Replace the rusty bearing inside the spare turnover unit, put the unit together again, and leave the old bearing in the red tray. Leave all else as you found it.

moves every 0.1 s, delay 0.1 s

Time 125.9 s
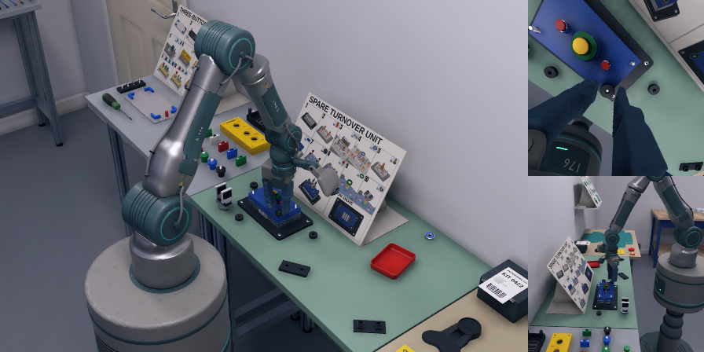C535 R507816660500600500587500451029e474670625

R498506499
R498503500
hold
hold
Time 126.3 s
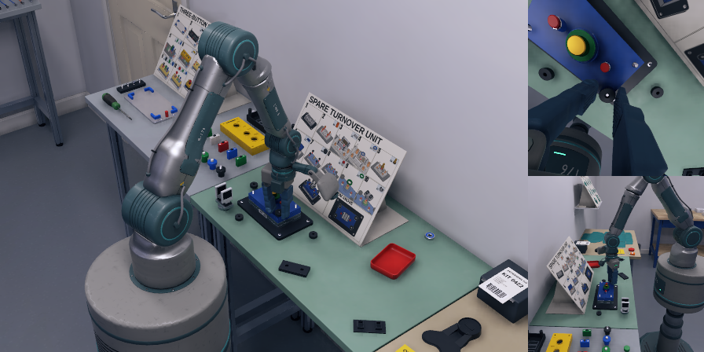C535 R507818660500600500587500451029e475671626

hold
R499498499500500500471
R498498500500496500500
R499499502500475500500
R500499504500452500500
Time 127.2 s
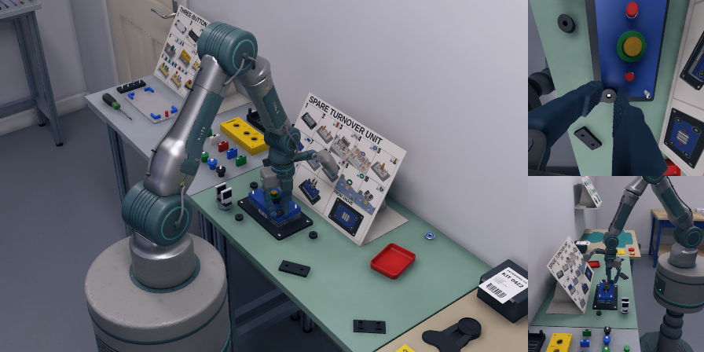C535 R506818663500600499587501550021e474671628

R496500503501440500500
R495500502501440501500
R495500501501441501500
R494500500501441501500
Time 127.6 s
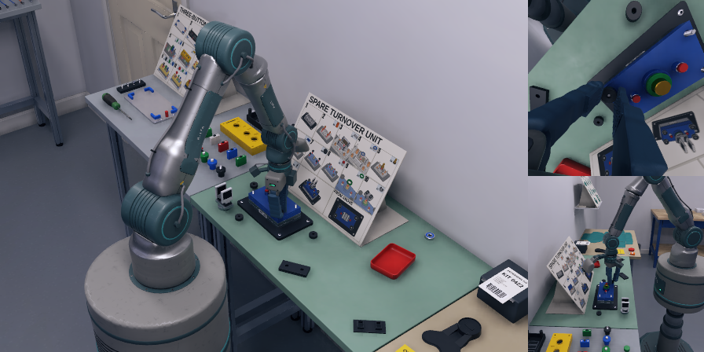C535 R504818664501600499515501599021e473671628

R495500499501440501500
R495500498501440501500
R495500496500441501500
R496500496500441501500
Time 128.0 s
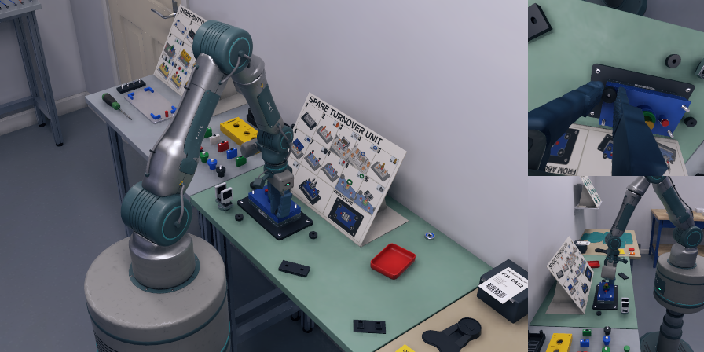C535 R502818663501600500432501573021e472670628

R497500495500440501500
R498500494500440501500
R499500494499441501500
R501500494499441501500
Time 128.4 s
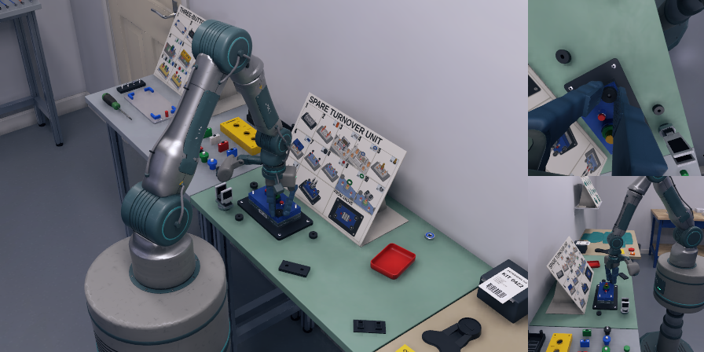C535 R501818661501600501400501493021e471670627

R502500494499440501500
R503500495499440500500
R504500496499441500500
R504500497499441500500
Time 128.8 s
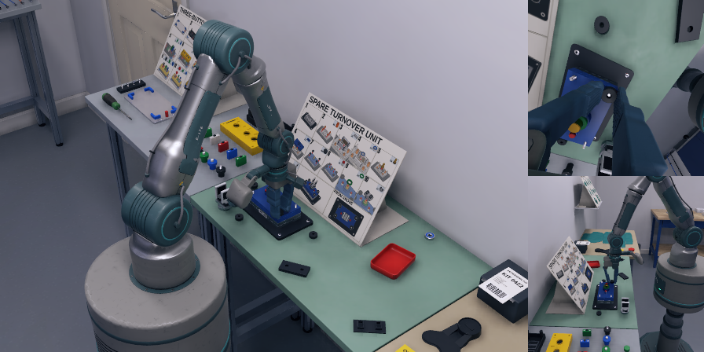C535 R502818659500600501444500417021e472669626

R505500498499441500500
R505500499500441499500
R505500500500440499500
R505500501500444499500
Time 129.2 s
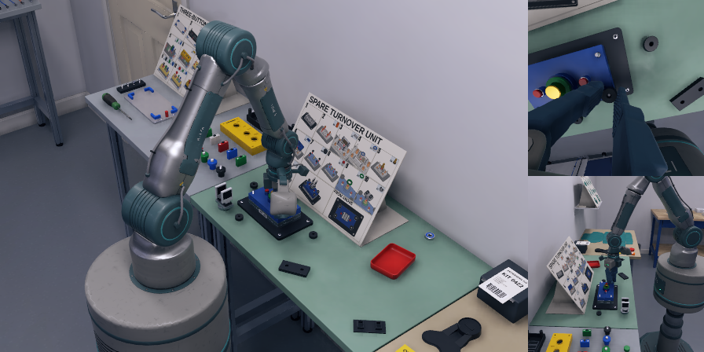C535 R505818659499600500529501404021e474670625

R503500501500465499500
hold
R500500499500499499500
hold
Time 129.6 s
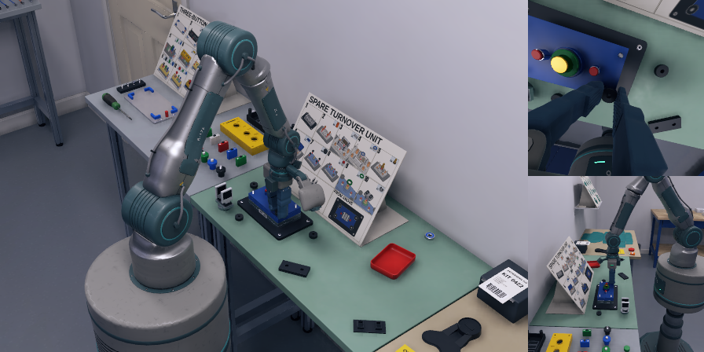C535 R505818659499600500557500418021e474670625

R500500499500500499510
R500500498500501499508
R501499498
R501495497
R500491497500504500500
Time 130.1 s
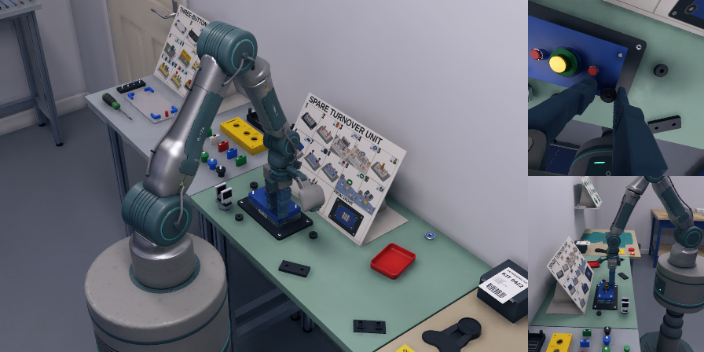C535 R506818659500600500557500418029e474670625

R497492496500525500500
R494497496500547500500
R492499497499558500500
R491499499499560500500
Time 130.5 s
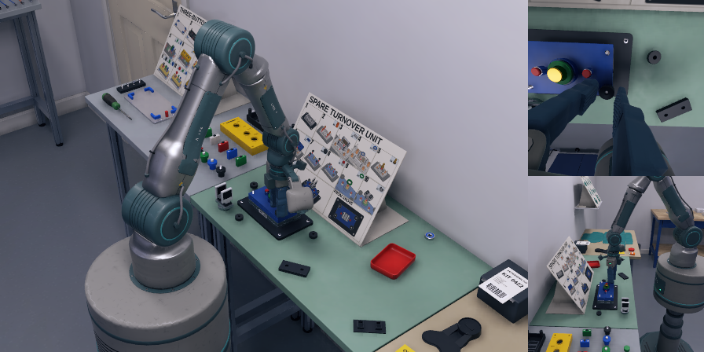C535 R505816657500600500514500401029e472668624

R491499502500560500500
R491499503500560500500
R493499504500560500500
R495499506500560500500
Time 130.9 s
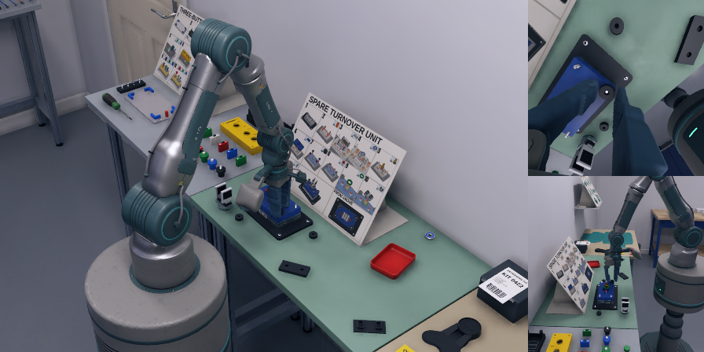C535 R501816658500600500431500428029e470668624

R497499507500560500500
R499499507500559500500
R501499507501559500500
R501499506501560500500
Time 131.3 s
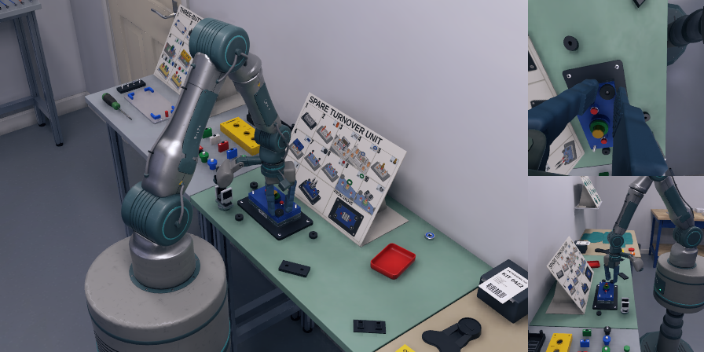C535 R500816662500600499400500509029e470668626

R502499506500560500500
R504499505500559500500
R506499504501559499500
R506499502501560499500
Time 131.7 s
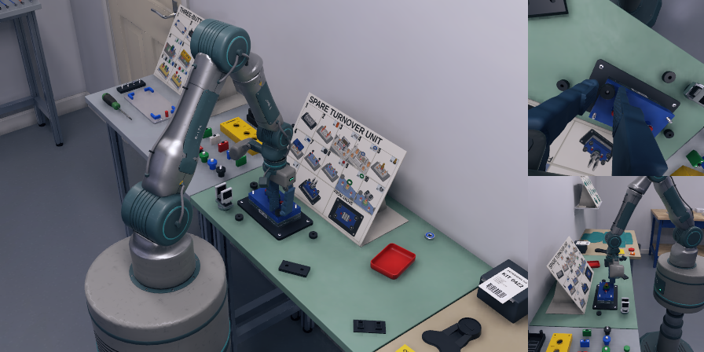C535 R502816664500600499445500583029e471670627

R506498501500560499500
R507499499500559500500
R507501497500559499500
R506502496500559499500
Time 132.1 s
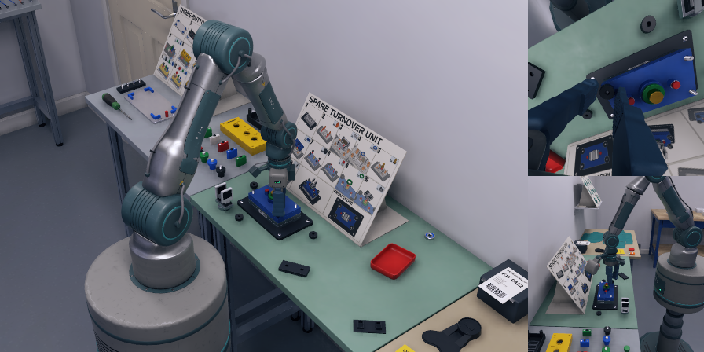C535 R505816665499600500531501595029e473670627

R505502495500559499500
R504503494500560499500
R501503493500560499500
R499503492500555499500
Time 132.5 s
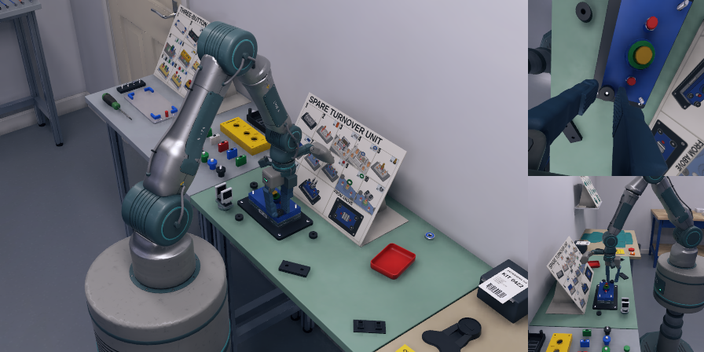C535 R507817663500600500594500535029e475671627

R499501495499534499500
R499500498499512500500
R499499500
hold
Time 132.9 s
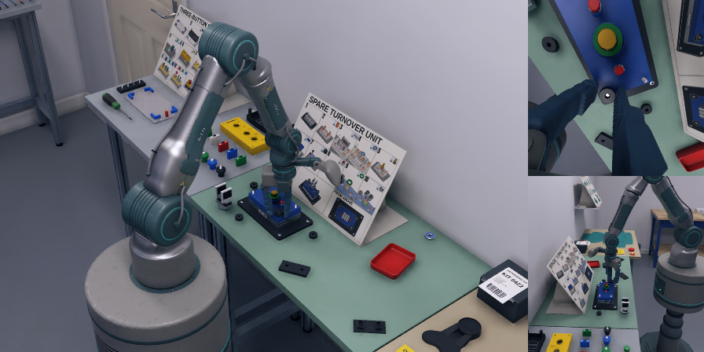C535 R507818661500600500600500494029e475671627

R500498499500500500471
R499499499
R498499500500496500500
R499499503501474499500
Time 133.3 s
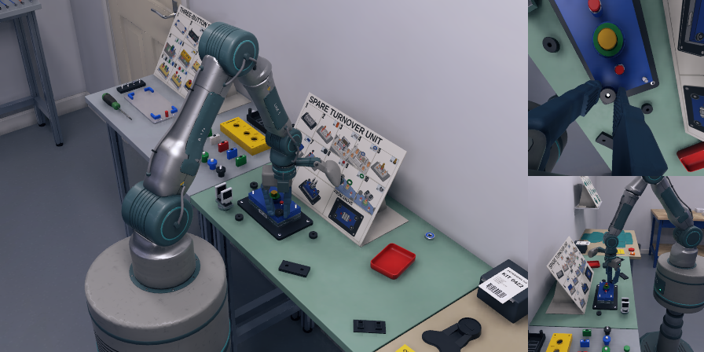C535 R507818661500600500600500494022e475671627

R499499505501452500500
R498499505500442501500
R497499505500440501500
R495499504500440501500
